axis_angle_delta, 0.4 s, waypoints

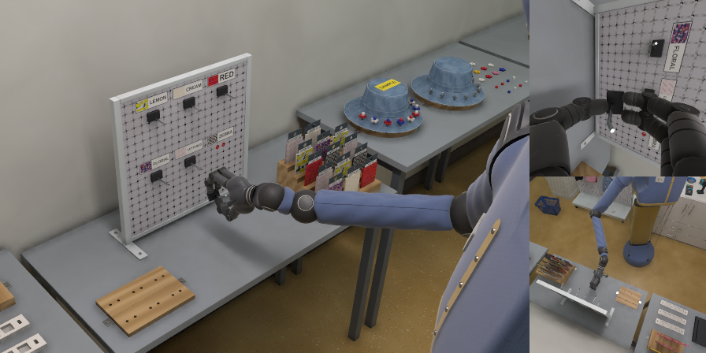R 851 -640 939, 80 -40 -44, 40 -19 90, 20, tips 0 -26 160, 15 16 161, -15 17 160. Base. Camera 221 834 2076, 26 -79 -56, -94 -34 5

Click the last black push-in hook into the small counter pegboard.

position: -2.0 -13.8 3.3; rotation: -0.44 -0.90 0.00 22.9; gripper: 0.5; thumb: 0.0 0.4 -0.2; index: 0.0 -0.4 -0.2; middle: 0.0 -0.3 -0.1
base: 0.0 0.0 0.0
